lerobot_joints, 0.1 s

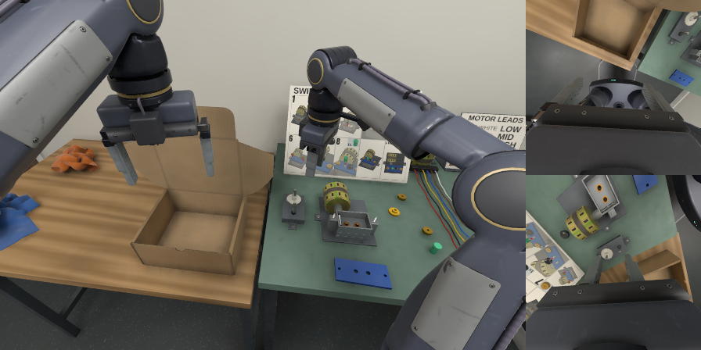R joints 0 21 22 67 -27 101 -30, 474 -217 190, 0 0 -100, -74 67 0, 41. L joints -50 19 -12 58 -13 115 33, 369 78 300, 0 0 -100, 0 -100 0, 110. Torso joints 361. Base. Camera 56 -16 535, 76 -14 -64, -18 -98 0
{"right_j1.pos": 0.3, "right_j2.pos": 21.0, "right_j3.pos": 22.3, "right_j4.pos": 66.6, "right_j5.pos": -27.0, "right_j6.pos": 100.6, "right_j7.pos": -29.9, "right_grip.pos": 38, "left_j1.pos": -49.6, "left_j2.pos": 18.9, "left_j3.pos": -12.3, "left_j4.pos": 58.1, "left_j5.pos": -13.1, "left_j6.pos": 115.2, "left_j7.pos": 33.2, "left_grip.pos": 100, "t1.pos": 360.6, "forward.pos": 0.0, "left.pos": 0.0, "turn_left.pos": 0.0}

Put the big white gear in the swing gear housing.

{"right_j1.pos": 1.1, "right_j2.pos": 27.0, "right_j3.pos": 23.8, "right_j4.pos": 65.3, "right_j5.pos": -29.5, "right_j6.pos": 96.8, "right_j7.pos": -42.9, "right_grip.pos": 23, "left_j1.pos": -49.6, "left_j2.pos": 18.9, "left_j3.pos": -12.3, "left_j4.pos": 58.1, "left_j5.pos": -13.1, "left_j6.pos": 115.2, "left_j7.pos": 33.2, "left_grip.pos": 100, "t1.pos": 360.6, "forward.pos": -0.1, "left.pos": 0.1, "turn_left.pos": 0.0}
